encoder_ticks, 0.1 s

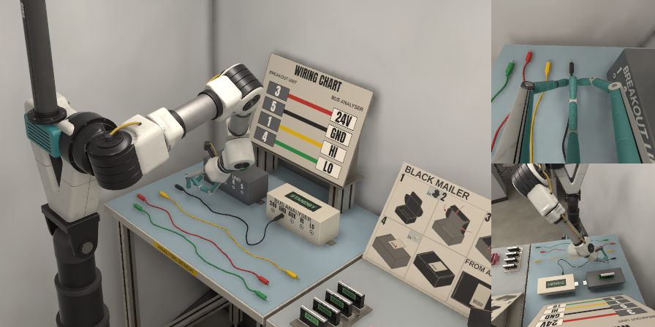R joints 102 -1 -147 77 -149 -26 6, 536 175 888, -4 72 -69, 88 -30 -36, 23, tips 0 -15 199, 13 8 199, 20 -11 176. Torso joints 447. Camera -711 -1419 2122, 59 64 -49, 74 -67 1
3212,2036,380,2924,357,1748,2121,23,0,-15,199,13,8,199,20,-11,176,447

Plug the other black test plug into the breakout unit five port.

3210,2034,381,2921,357,1751,2121,23,0,-15,199,13,8,199,19,-11,177,447
